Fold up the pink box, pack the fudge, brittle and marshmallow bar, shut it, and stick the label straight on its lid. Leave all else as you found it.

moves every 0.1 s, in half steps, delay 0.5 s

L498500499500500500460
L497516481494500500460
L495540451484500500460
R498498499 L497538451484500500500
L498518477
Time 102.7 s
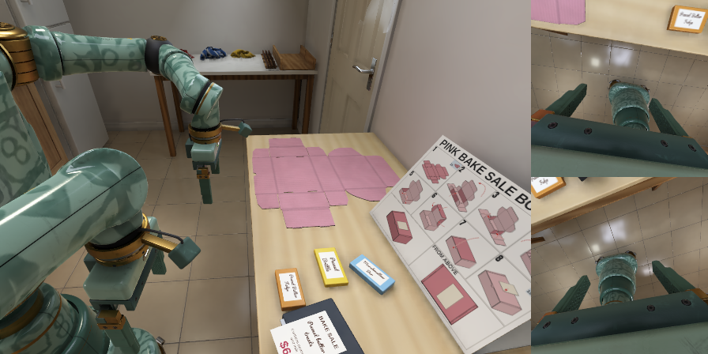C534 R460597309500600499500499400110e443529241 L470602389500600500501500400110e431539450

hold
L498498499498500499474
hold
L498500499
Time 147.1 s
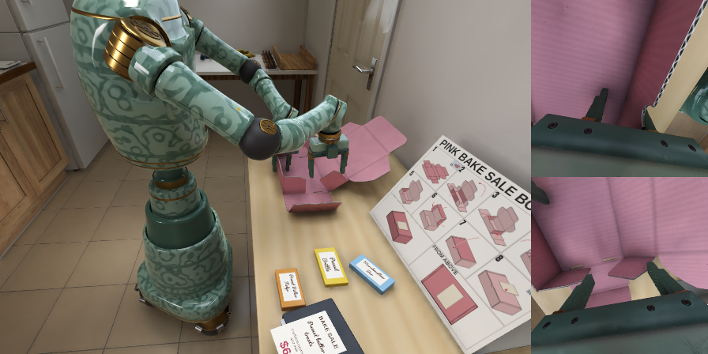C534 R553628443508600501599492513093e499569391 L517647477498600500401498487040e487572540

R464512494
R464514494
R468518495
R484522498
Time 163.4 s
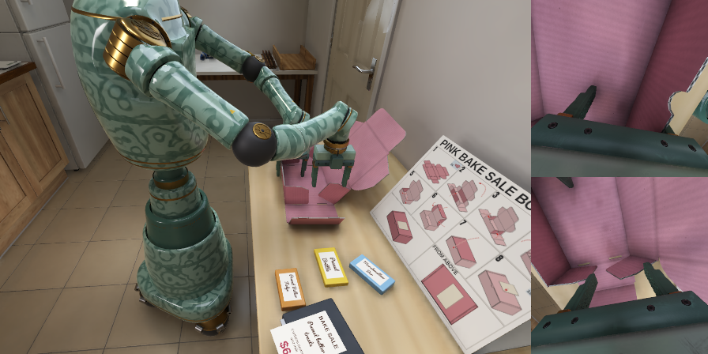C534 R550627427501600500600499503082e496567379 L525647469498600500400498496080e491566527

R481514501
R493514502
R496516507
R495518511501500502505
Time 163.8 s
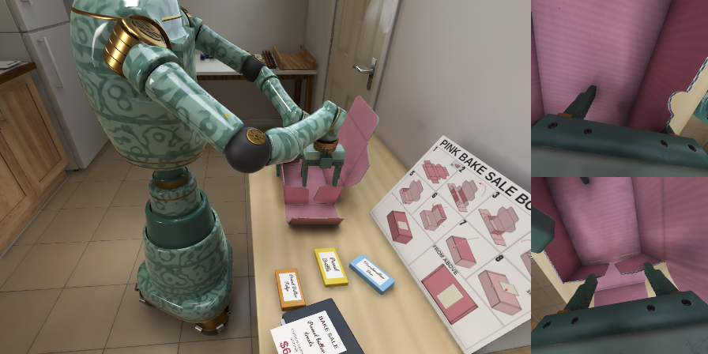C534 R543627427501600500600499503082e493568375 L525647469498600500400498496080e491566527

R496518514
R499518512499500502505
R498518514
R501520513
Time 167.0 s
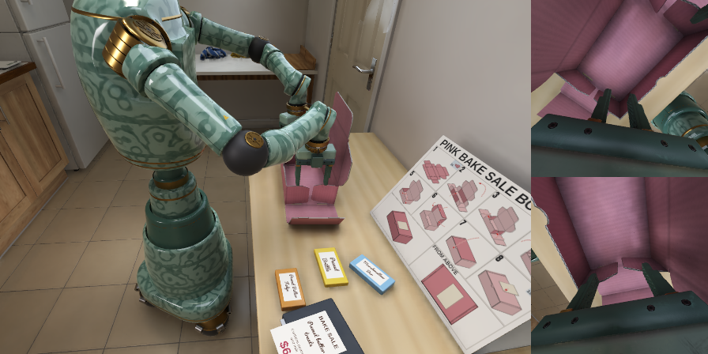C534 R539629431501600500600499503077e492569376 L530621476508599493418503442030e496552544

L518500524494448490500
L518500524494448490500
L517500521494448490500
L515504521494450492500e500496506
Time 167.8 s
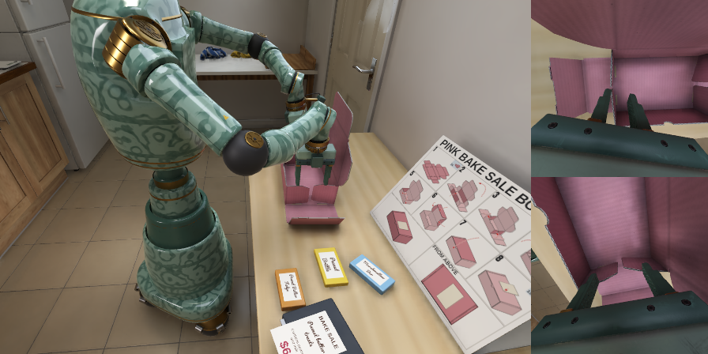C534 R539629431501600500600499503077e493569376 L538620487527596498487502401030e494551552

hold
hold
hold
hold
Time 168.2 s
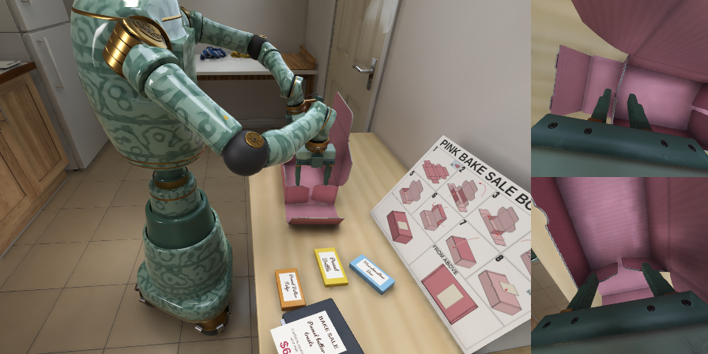C534 R539629431501600500600499503077e493569376 L539624489529596501503500400030e494552552

L502502499
hold
L502502499
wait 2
L502528499
L502556499
L500566500
L500562500
L501554498
L502542499
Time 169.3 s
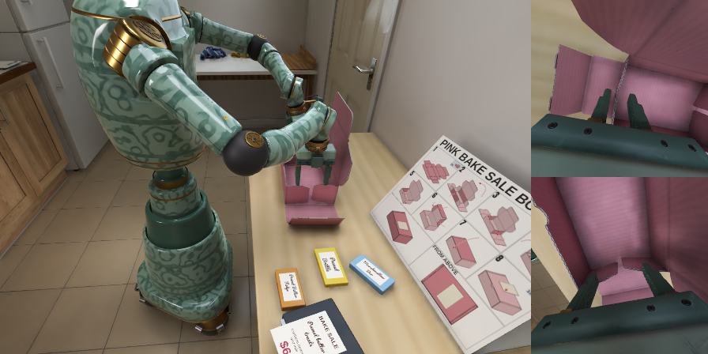C534 R539629431501600500600499503077e493569376 L539625489530595501503500400030e493554551

L500532500
L501524498500500500490
L501516498
L502508499
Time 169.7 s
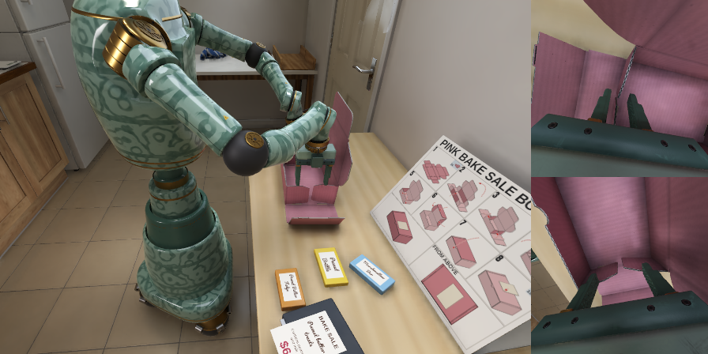C534 R539629431501600500600499503077e493569376 L539639489529596501503500400030e491561548

L502504499
hold
hold
L502502501500500500480
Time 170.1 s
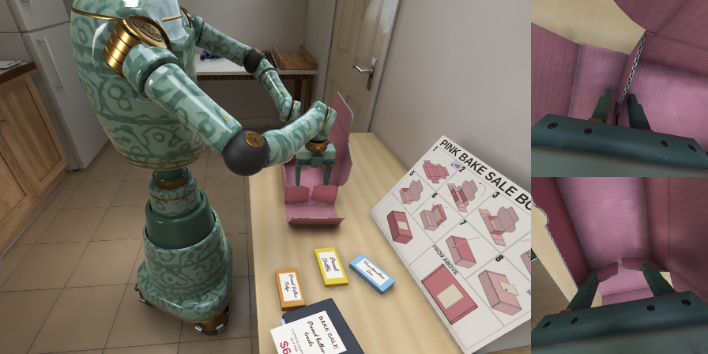C534 R539629431501600500600499503077e493569376 L539645489529596501502500400020e490564546

hold
L501502498
hold
hold
hold
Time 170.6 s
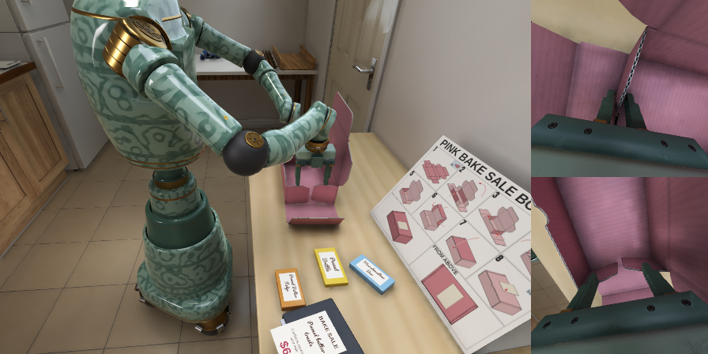C534 R539629431501600500600499503077e493569376 L539646489530596501503500400020e490565546

L502504501
L502506501
L502510501
L502512501
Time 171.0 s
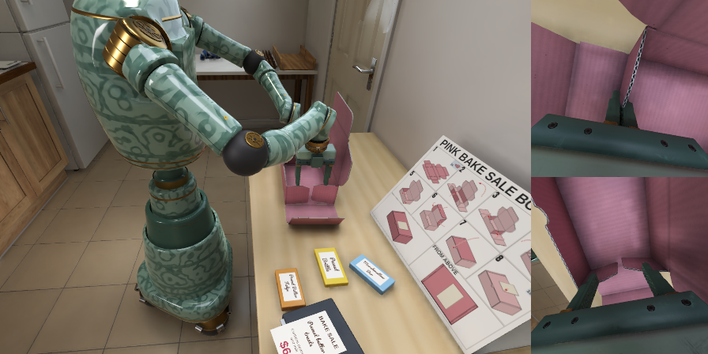C534 R539629431501600500600499503077e493569376 L539646488530595501503500400003e490565546

L502514501
L501518502
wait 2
R499504496
R500488494 L501516502
R502472492499502502500
R504462486498510499500
R505474468495534495500
R506490448491558489460
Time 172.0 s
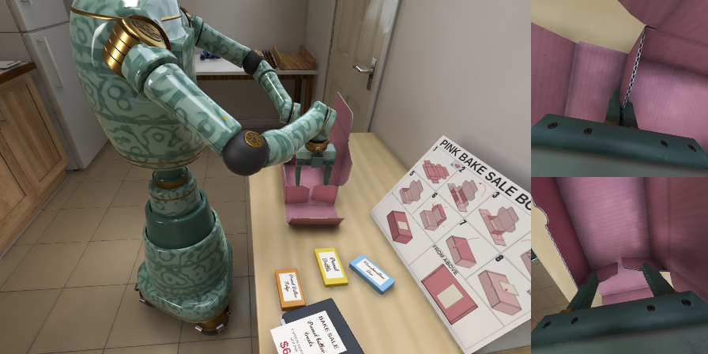C534 R539629431501600500600499503077e493569376 L539646488530596500502500400003e490565546

R507498438489568489460
R505500435489570489460
R504502433489570489462
R504502433489570489500
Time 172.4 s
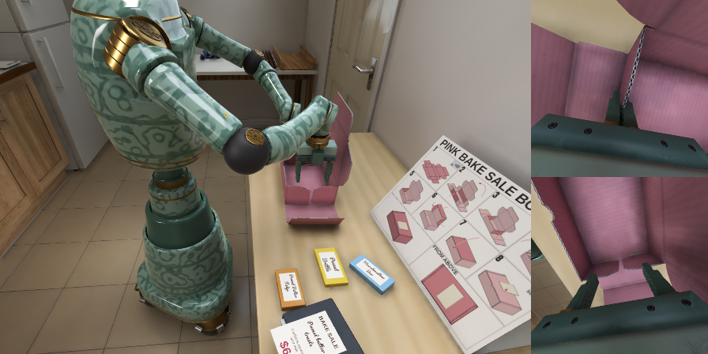C534 R539623428501600499600499496078e493565372 L539646488529596500502500400003e490565546

R504502433487570488500
R502502432486568490500
R501502434489568489500
R502504438489568489500
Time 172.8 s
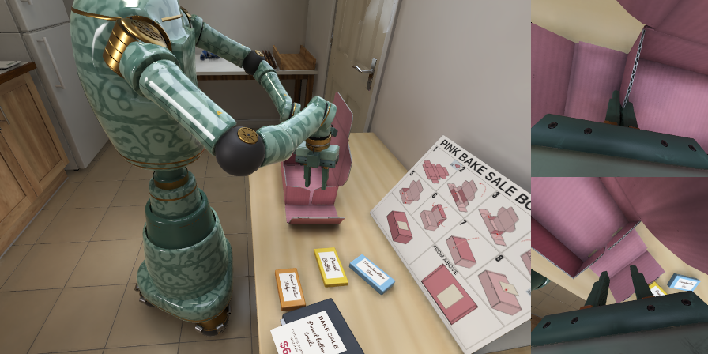C534 R540622414508599488584487447020e489562365 L539646488529596500502500400003e490565546

R501514451490560491500
R500530463496548493500
R500558484505526497500
R501578502515508500500
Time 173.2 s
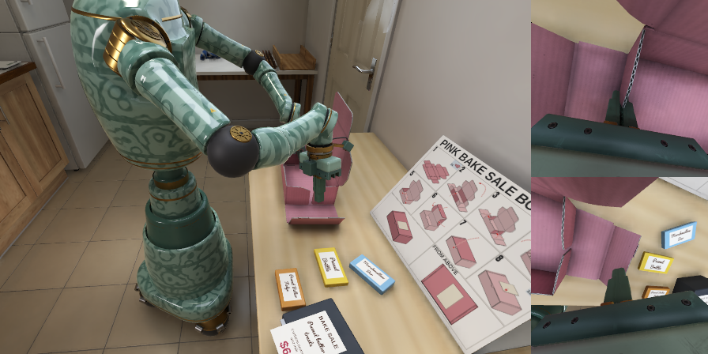C534 R540622399506597475544474414000e487559360 L539646488529596500502500400003e490565546

R499582518525500501500
R500574531535498499500
R498558537537498500500
R501536527531498500540
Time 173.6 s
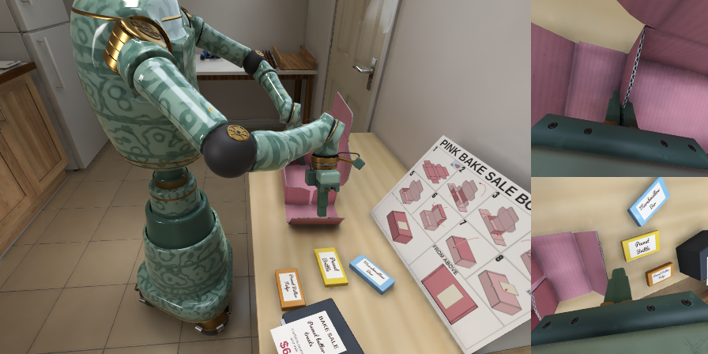C534 R540627388501595469504469405000e486561360 L539646488529596500502500400003e490565546

R502518517519500499540
R502506507507500498540
R501500502502500499513
R501500502500500500500
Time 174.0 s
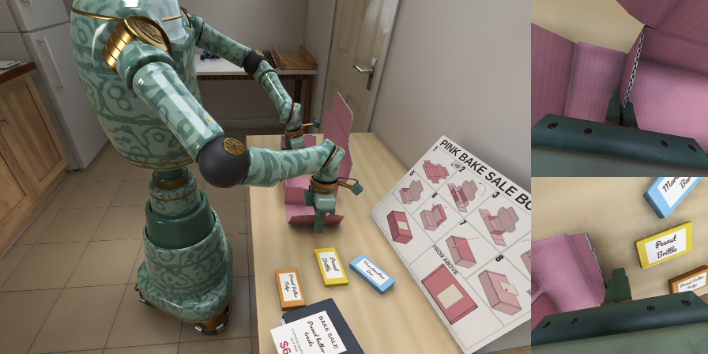C534 R540644392500599488502488401000e483568361 L539646488529596500502500400003e490565546

R500500506
R501498513
R501488513
R501476511
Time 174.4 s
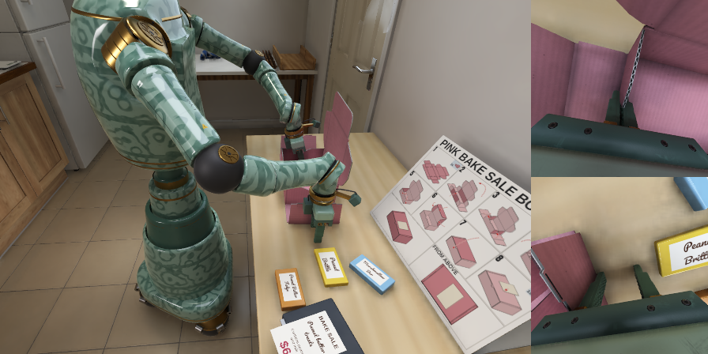C534 R540647395500600500502500400052e481569361 L539646488529596500502500400003e490565546

R500468515
R501462519502498501500
R501458527
R500458537
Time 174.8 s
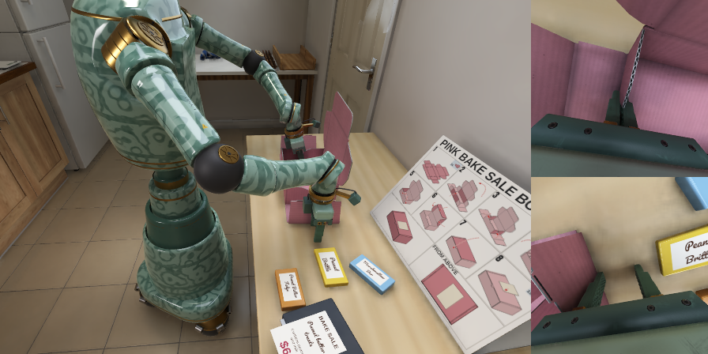C534 R540647396500600499502499400052e482568361 L539646488529596500502500400003e490565546

R500466548
R500474554
R499490541
hold
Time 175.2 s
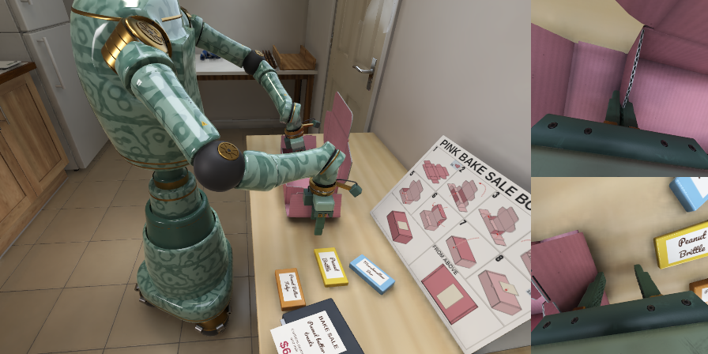C534 R540639398500600499503499400052e482565360 L539646488529596500502500400003e490565546

R500506508
hold
hold
hold
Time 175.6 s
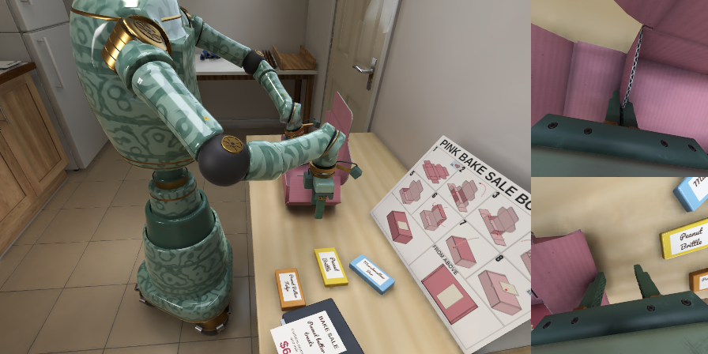C534 R539631406501600500502500400052e485564361 L539646488529596500502500400003e490565546

R501498521499500498500
R500490537500500494500
R500488537500498492500
R503488526501498490500
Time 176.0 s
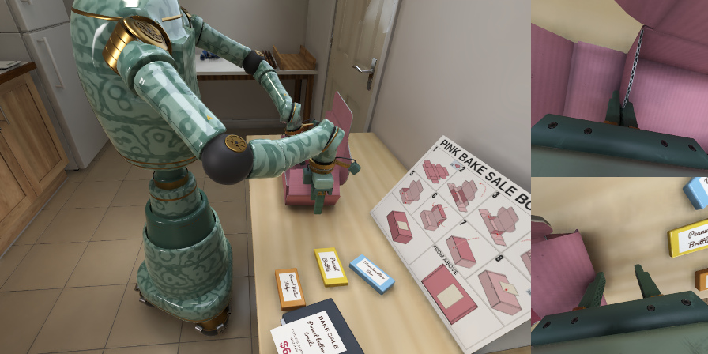C534 R539631408500600500503500400052e485564362 L539646488529596500502500400003e490565546

R506476510503500488500
R504464499505500489500
R504464499510500486500
R507470506513502483500
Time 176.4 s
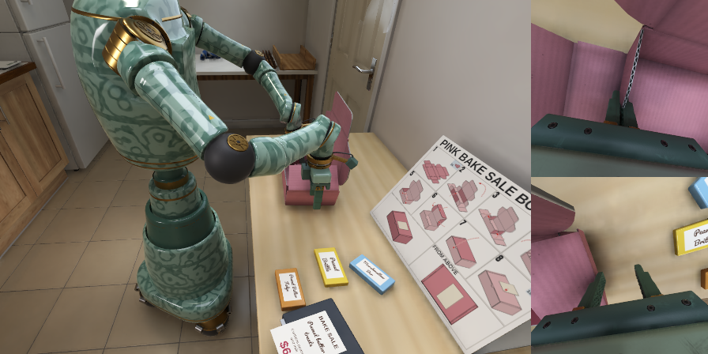C534 R539630413505600500503500400052e486565363 L539646488529596500502500400003e490565546

R508482525519502482500
R507496541525502484500
R507514552527502485500
R506530553523504483500
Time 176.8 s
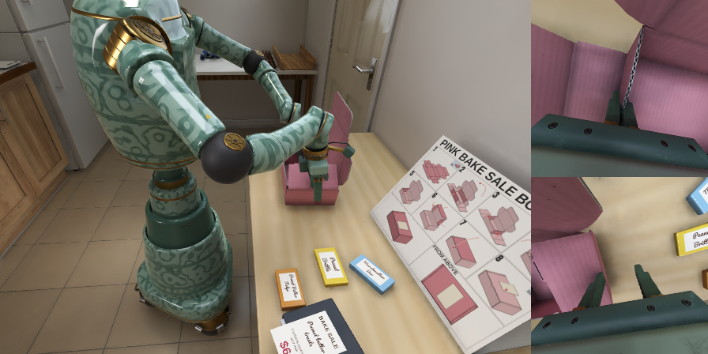C534 R540622414516599505503505400052e484562359 L539646488529596500502500400003e490565546

R505534549512504485500
R503532542502504486500
R501520525
hold
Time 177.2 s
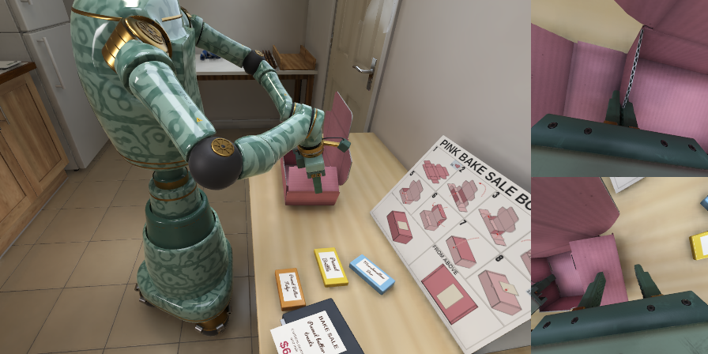C534 R541622422527594520503520402052e480565357 L539646488529596500502500400003e490565546

hold
R503518505484500500500
R506534508469500500500
R511538507467500499500
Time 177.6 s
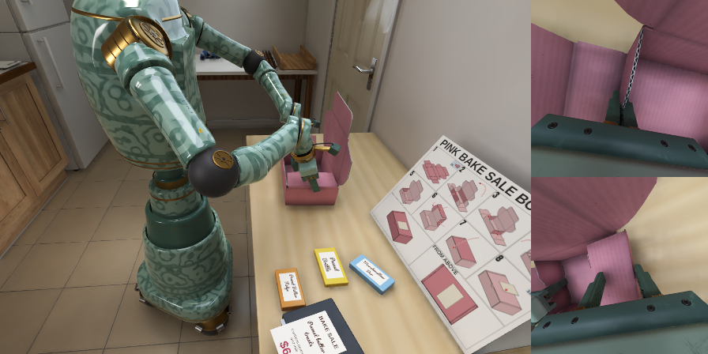C534 R542628431537590524502524403053e479571361 L539646488529596500502500400003e490565546

R514538502471500498500
R516538496484500500500
R515534492494500500495
R512526487
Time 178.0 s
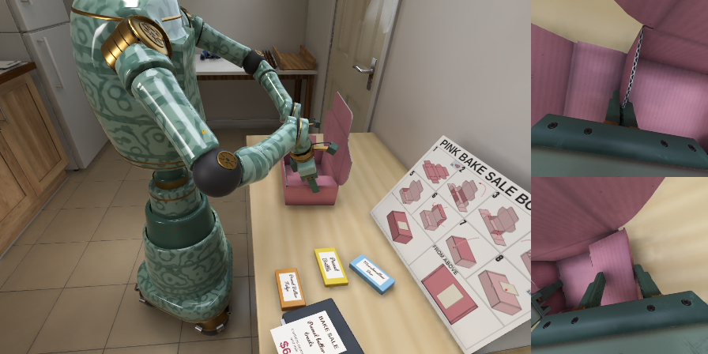C534 R543632432537592510502510401053e482574366 L539646488529596500502500400003e490565546

R512520485498500499489
R511518482494500500500
R510516478490500499500
R507510483
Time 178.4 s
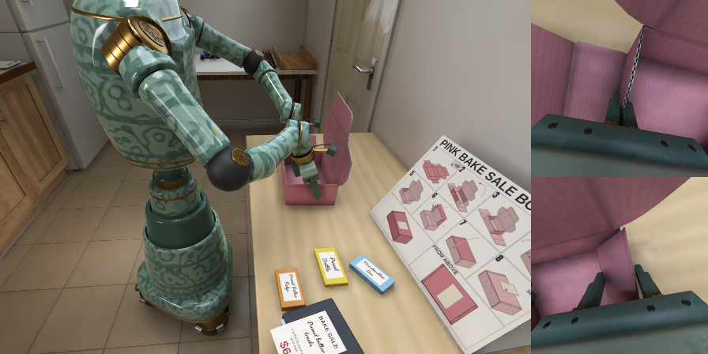C534 R545639432537593501503500400047e484577373 L539646488529596500502500400003e490565546

R505506489
R504504493496502499500
R504504493496502499473
hold
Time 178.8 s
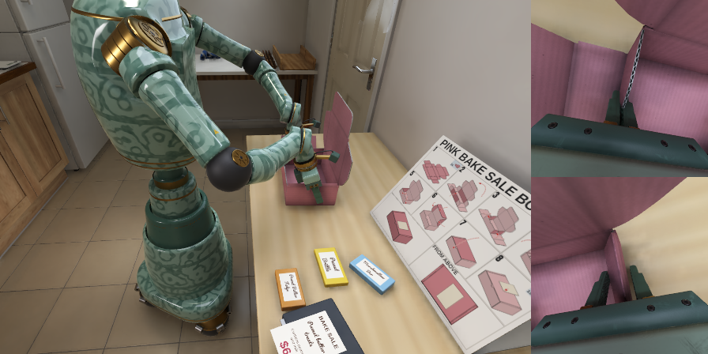C534 R547642429537593498503497400037e484577373 L539646488529596500502500400003e490565546

hold
hold
hold
hold
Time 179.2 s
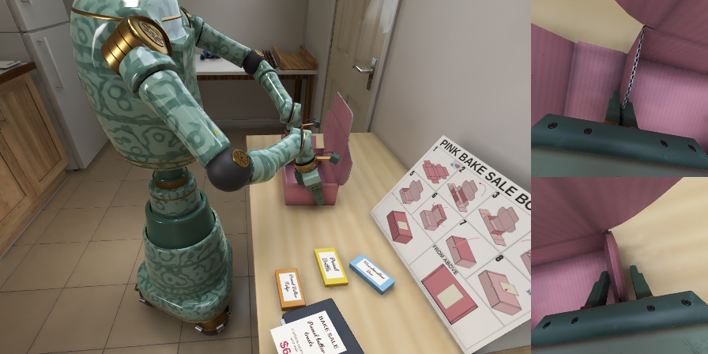C534 R547643428538593497503496400021e484578374 L539646488529596500503500400003e490565546

R502502499
R502506499
R502510499
R502510501
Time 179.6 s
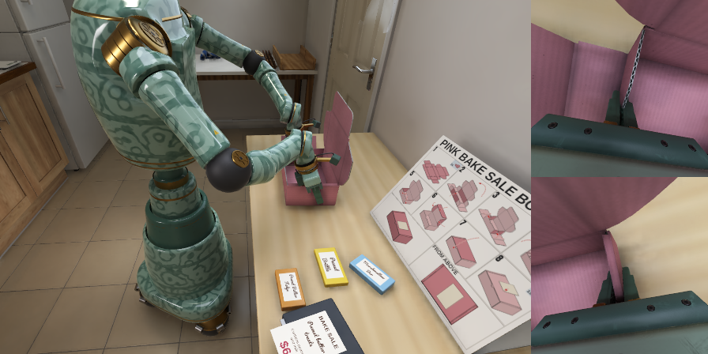C534 R547643428538593498503496400012e484577373 L539646488529596500503499400003e490565546

R502512501
R502514501
R502516501
R502524501
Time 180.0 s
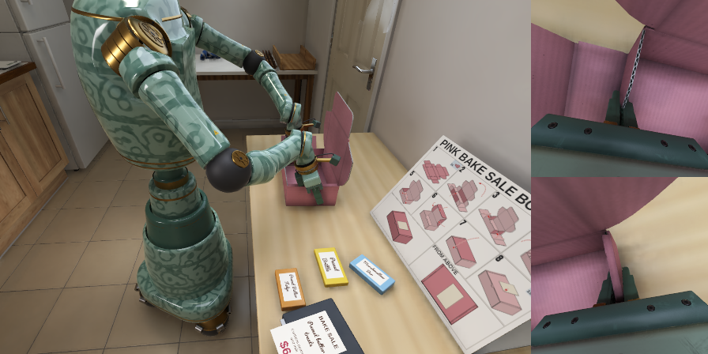C534 R547643427538593498503496400012e484577373 L539646488529596501503500400003e490565545

R500530500
R500530500
hold
hold
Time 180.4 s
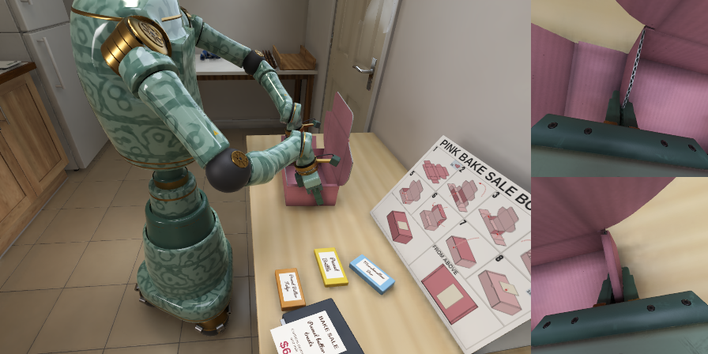C534 R547644427538592498503496400012e484578373 L539646488529596501503500400003e490565545

hold
R501522502
R501506502
R501490502
